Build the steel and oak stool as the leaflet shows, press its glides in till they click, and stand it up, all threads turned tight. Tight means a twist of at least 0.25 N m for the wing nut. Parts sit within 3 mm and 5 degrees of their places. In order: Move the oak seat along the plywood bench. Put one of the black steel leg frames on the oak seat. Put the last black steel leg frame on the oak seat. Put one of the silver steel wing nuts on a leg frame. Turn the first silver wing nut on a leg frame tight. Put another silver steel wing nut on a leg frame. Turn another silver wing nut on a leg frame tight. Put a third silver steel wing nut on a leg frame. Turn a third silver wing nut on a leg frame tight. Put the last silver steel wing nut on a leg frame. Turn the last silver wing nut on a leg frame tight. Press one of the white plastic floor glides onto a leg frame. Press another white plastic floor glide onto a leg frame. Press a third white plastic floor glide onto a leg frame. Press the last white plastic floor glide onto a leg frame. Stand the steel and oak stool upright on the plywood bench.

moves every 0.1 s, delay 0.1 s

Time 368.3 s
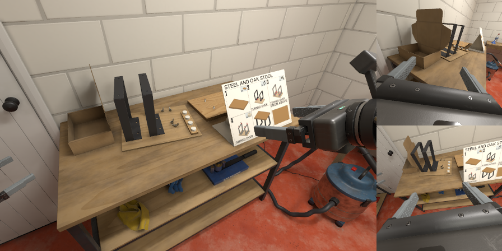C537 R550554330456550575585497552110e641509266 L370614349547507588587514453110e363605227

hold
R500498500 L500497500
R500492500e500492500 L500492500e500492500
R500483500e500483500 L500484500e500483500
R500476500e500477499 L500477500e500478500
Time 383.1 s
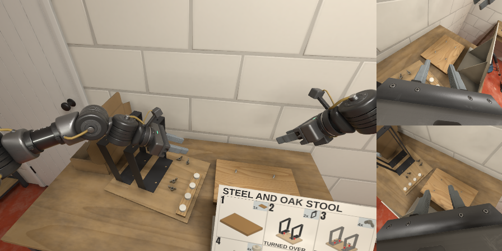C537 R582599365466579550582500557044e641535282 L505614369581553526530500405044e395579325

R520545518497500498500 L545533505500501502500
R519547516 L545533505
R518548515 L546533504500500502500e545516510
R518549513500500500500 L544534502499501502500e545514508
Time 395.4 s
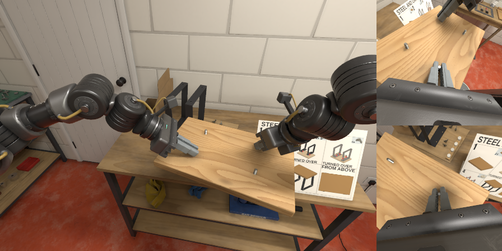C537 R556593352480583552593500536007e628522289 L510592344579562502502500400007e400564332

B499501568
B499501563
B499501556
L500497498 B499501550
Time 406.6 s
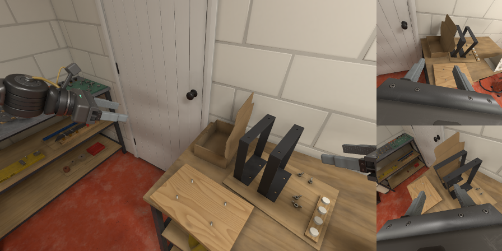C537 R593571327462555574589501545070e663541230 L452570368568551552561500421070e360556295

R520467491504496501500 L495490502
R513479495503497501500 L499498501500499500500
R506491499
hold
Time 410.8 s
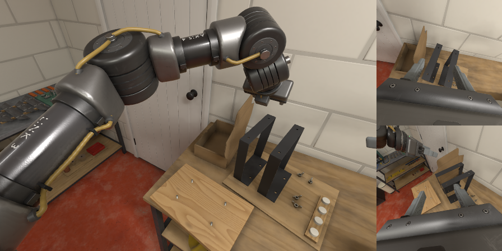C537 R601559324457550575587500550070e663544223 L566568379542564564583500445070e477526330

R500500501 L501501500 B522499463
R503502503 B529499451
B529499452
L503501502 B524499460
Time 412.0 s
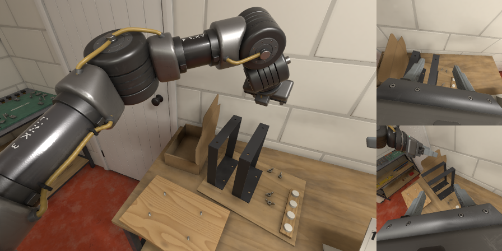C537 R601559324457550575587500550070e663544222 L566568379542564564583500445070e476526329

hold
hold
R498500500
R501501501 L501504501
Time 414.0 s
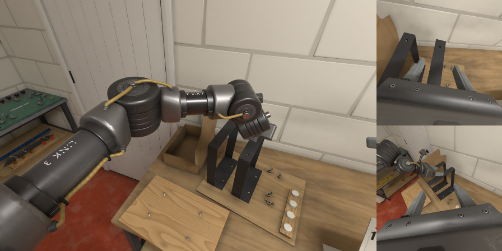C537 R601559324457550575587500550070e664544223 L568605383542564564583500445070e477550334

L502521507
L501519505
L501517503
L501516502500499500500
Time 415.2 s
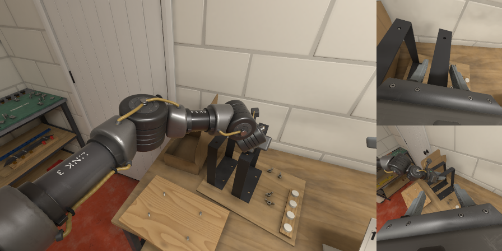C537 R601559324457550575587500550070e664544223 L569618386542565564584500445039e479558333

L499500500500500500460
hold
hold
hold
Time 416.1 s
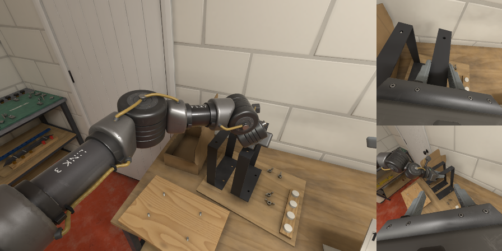C537 R601559324457550575587500550070e663544221 L568610385541566563584500445040e478551332

L480471468
L474483461e477489508
L471490458e479492507
L471493456e482488504
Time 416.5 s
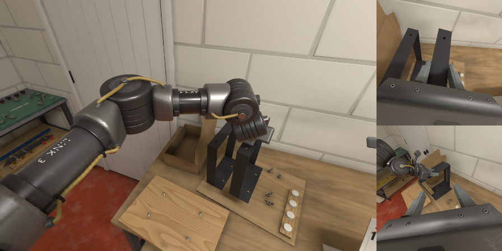C537 R601559324457550575587500550070e663544222 L560601372541565564584500446040e470547336

L472492455e490475500
L472491455e496461495
L471491454e504449488
L470493454e511443481
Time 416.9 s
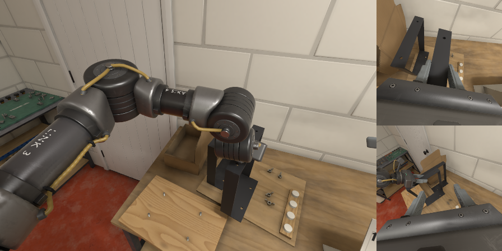C537 R601559324457550575587500550070e663544222 L549600354542565564584499445040e468533334

L470493455e519441473
L470493456e527440463
L471493458e532443455
L478490469e523459463
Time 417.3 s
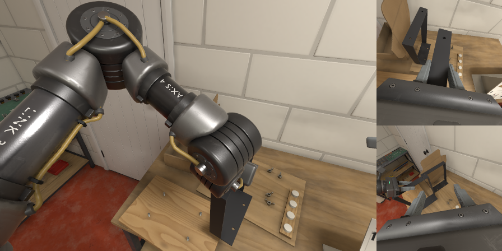C537 R601559324457550575587500550070e664544222 L537598335543565563584499445040e478509320

L486487482501500501500e510475477
R499499500 L493490494e504489488
Le501495495
hold
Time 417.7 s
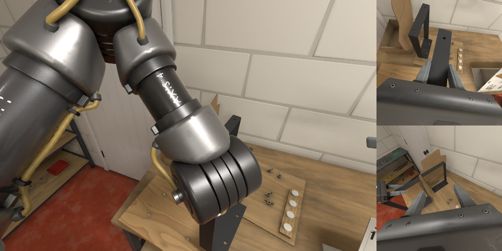C537 R601559324457549575587500550070e663544223 L532596329541565564584500445040e480503316

hold
hold
L499495497
B497500505
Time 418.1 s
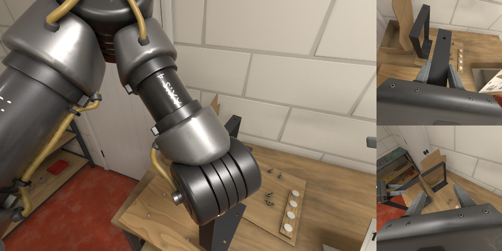C537 R601559324457550575587500550070e663544222 L532596329541565564584500445040e480503315

B488500519
R498499499 B478499538
B471499553
R494496495 L494494493 B470498555
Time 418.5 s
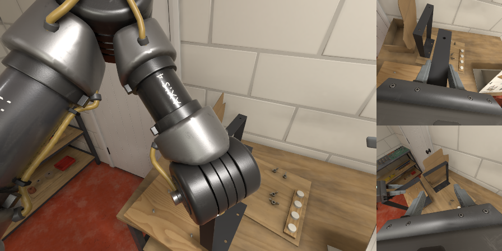C537 R601560324456550575587501550070e662544223 L532596329542565564584500445040e477503312

R495497496 B476499544
B486499525
R505503502
L507499504
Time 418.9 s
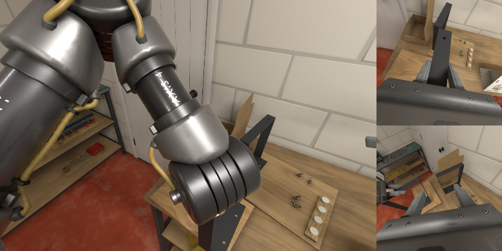C537 R601558325457550575587499550070e665544224 L532595329542565564584500445040e482503316

R505502502
hold
hold
hold
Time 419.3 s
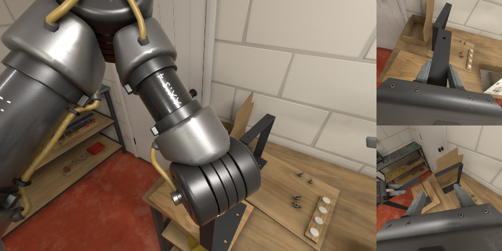C537 R601560324456550575587500550070e663544222 L532596329541565564584500445040e480503314

hold
hold
hold
hold
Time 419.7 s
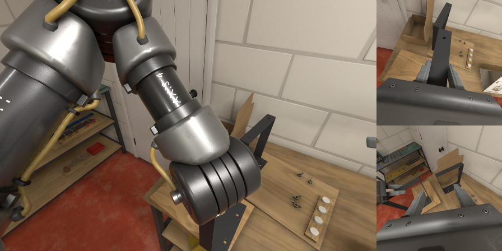C537 R601559324457550575587500550070e663544222 L532596329542565564584500445040e480503315

L489496507
L479496518500501499500
L470496532501502500500
L467496540501502499500
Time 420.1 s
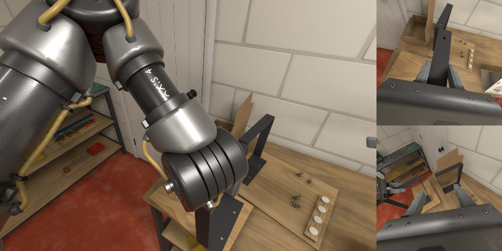C537 R601559324457549575587500550070e663544223 L527596335543565563583500444040e465506324

L464496543501502499500
L465496541e413529521
L465495539500501499500e415530511
L466494538500502498500e423530501
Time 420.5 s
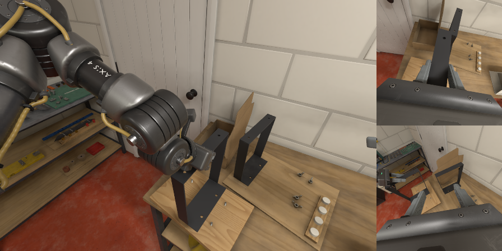C537 R601559324457550575587500550070e664544222 L513596352544565561581501441040e430519332

L466494539501502498500e430527494
L467496539501502498500e443524490
L470501536e455523490
L475507529501501499500e470522493
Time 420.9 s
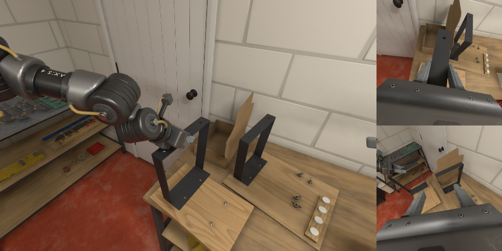C537 R601559324457550575587500550070e664544222 L499596370547565560578500438040e404531330

L487513515e485520498
L496515503e495515501
L502509496e501507502
L502500496499500499500e502500501
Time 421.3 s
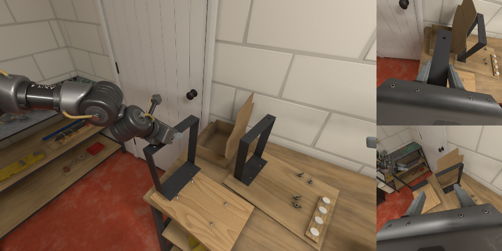C537 R601559324457550575587500550070e664544222 L493604376548564560578501437040e400538329

hold
hold
L500495497
hold
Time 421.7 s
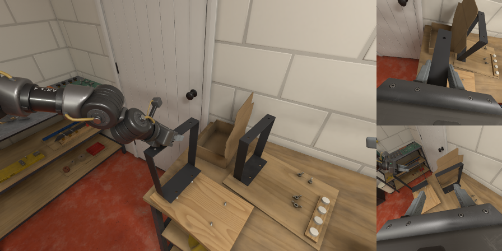C537 R601560324457550575587500550070e664544222 L493604376548564560578500437040e400538330

hold
hold
hold
hold
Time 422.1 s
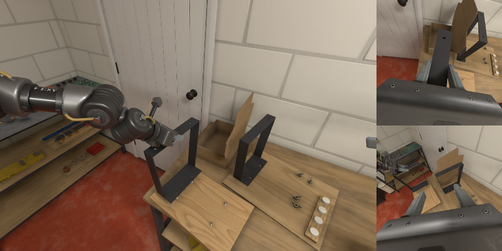C537 R601560324457550575587500550070e664544222 L493604376548564560578500437040e400538329

L500495497
hold
L500495497
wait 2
L499497497
L499499498
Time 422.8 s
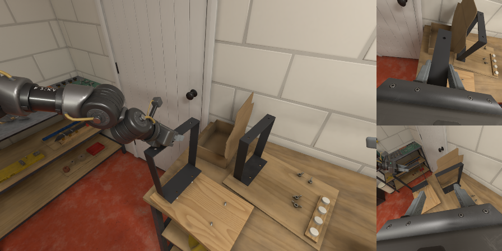C537 R601560324457550575587500550070e664544222 L493604376548564560578500437040e400538329

L499501498
L500501498
L500501498
L500501497
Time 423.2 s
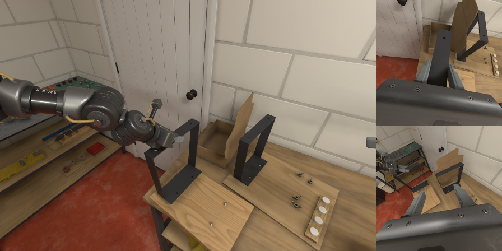C537 R601560324457550575587500550070e664544222 L494606376548564560578500437040e400540330

L499502497
L499502497
L499501498
L499500498
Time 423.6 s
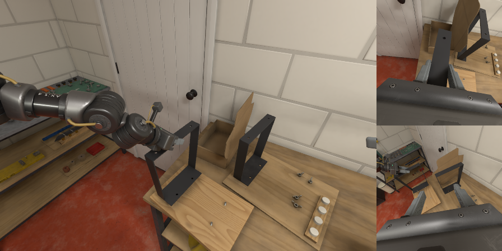C537 R601560324457550575587500550070e664544222 L493608376548564560578500437040e400541330

L500501498
L500502498
L499501497
L499501497
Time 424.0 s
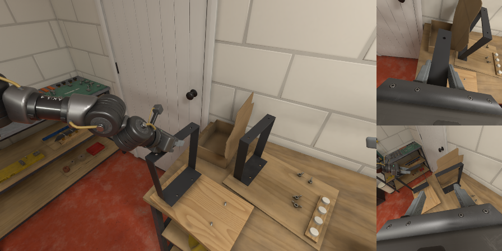C537 R601560324457550575587500550070e664544222 L493611376548564560578500437040e400543330

L499501497
L500501498
L500501498
L500501497
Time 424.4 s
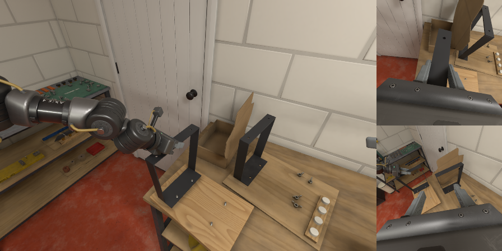C537 R601559324457550575587500550070e664544222 L493613376548564560578500437040e400545331

L499502497
L499501497
L499496497
hold
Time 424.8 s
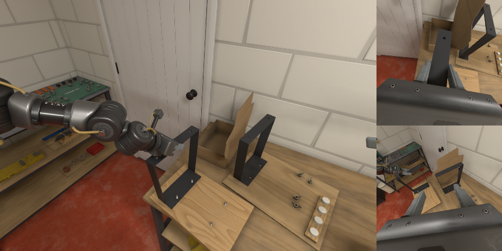C537 R601560324457550575587500550070e664544222 L493614376548564560578500437040e400546331

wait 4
L499498498
L499499498
hold
L499499497
hold
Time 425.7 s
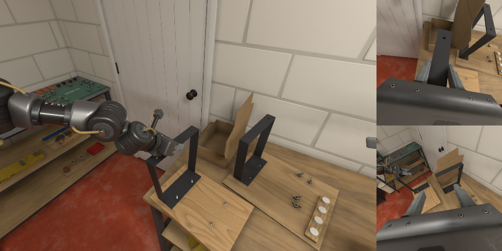C537 R601560324457550575587500550070e664544222 L493614376548564560578500438040e400546331

hold
L499496498
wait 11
R502500500497503501500 L499496498500500499526
R505500501494507502500 L500497498500500500500
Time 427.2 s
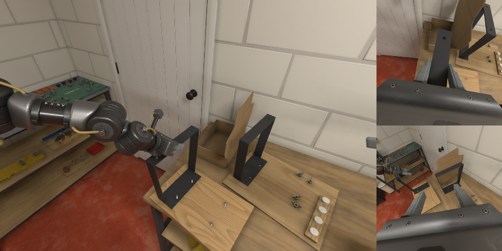C537 R601560324457550575587501550070e664544223 L493614376548564560578500437040e400546331

R508500503491511503500 L499487496
R509501504489513503500 L495476493
R509502505488513503500 L491465492500501500500
R509502506488513503500 L486458492500502500504
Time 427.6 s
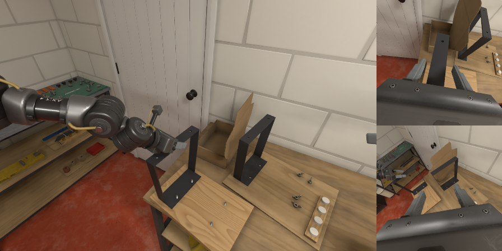C537 R604560326466559574593510534070e662538230 L492607375548564560578500437066e397540329

R510501506488514504500 L476457493501503499500e471476478
R509501505488514504500 L468462494502504497500e459486470
R509501505488514503500 L460465495503505496500
R508501505488514503500 L456468496504506496500
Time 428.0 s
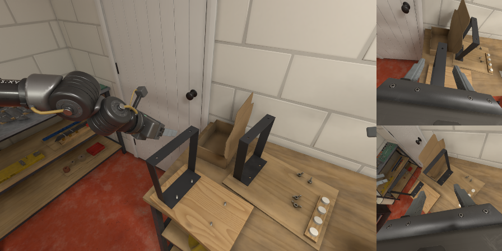C537 R609561329477570568597520513070e660531237 L481589372553561559575500434070e382534317

R508501505488514503500 L455468497504506496500
R508501505488513503500e489477516 L456469497504506497500
R510502505488513503500e488474514 L457469496504506497500
R510501504488513503500e488475513 L459469496503506496500
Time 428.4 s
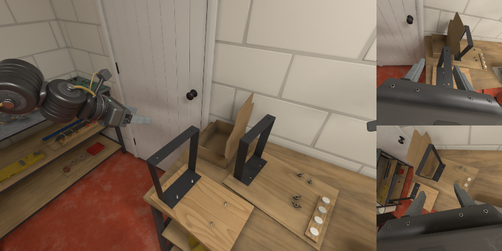C537 R613561331486580558596525489070e656521244 L463576370561555558569500427070e364538298

R507501502490511503500e489481511 L466475497502505497500
R504500502494508502500e492487507 L476484498502503498500
R503500502497504501500e496493504 L489491499
L498497500
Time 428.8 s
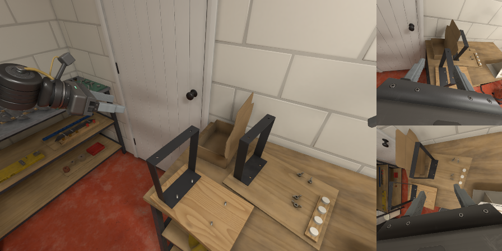C537 R615562332490586550592526472070e653516248 L450567369566550556564500423070e358541289

hold
hold
L500500500
hold
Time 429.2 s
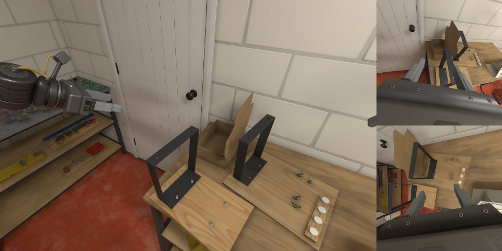C537 R615562332490587549592526472070e652516248 L450567369566550556564500423070e357541289

L499501501
R499500500 L499501502
L499501502
hold
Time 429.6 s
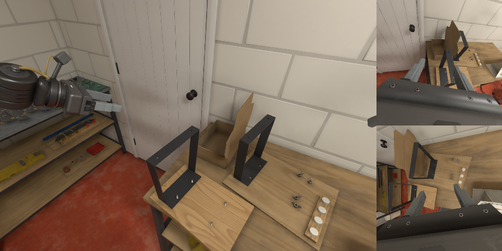C537 R615562332490586549592526472070e653516248 L449567369566550556564500423070e358541289

R500499500
hold
B500500501
B505500508
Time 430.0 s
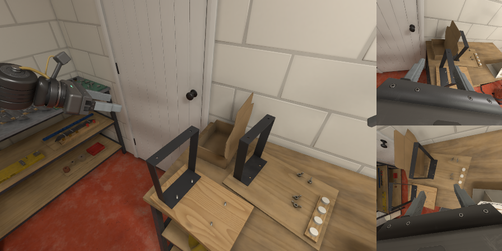C537 R615562332490586549592526472070e653516248 L449567370566550556564500423070e358541289

B514500523
R500501503 B524501544
L499503505 B532502563
R496502507 L496503505 B537503573
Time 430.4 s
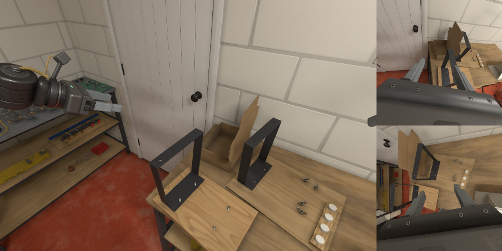C537 R615562333490586550592527472070e651516255 L449566370566550556564501423070e355541289

B539504576
B538504573
R499498497 B534503563
B526503548
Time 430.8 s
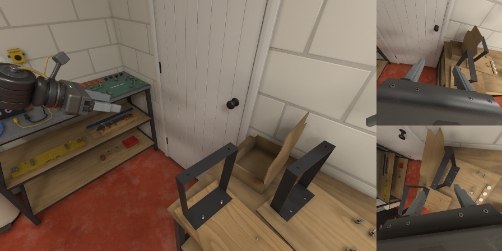C537 R615562333490587549592526472070e652516251 L449567369566550556564500423070e357541286

L503498497 B517502533
R502499496
R502498494 L502498497
hold
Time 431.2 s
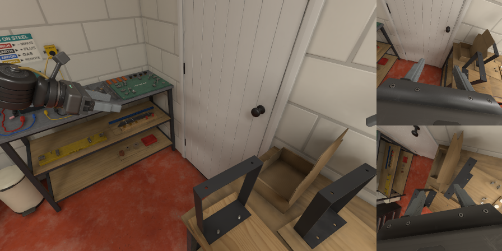C537 R615562332490587549592526472070e653516246 L449567369566550555564500423070e358541288

hold
hold
hold
hold
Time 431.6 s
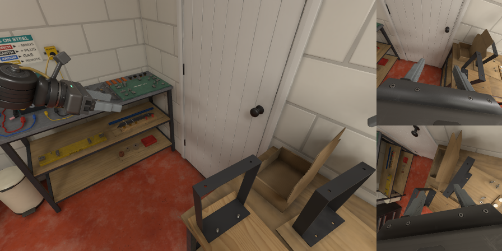C537 R615562332490586549592526472070e652516248 L449567369566550556564500423070e357541289

hold
hold
hold
R501501500 B500500500
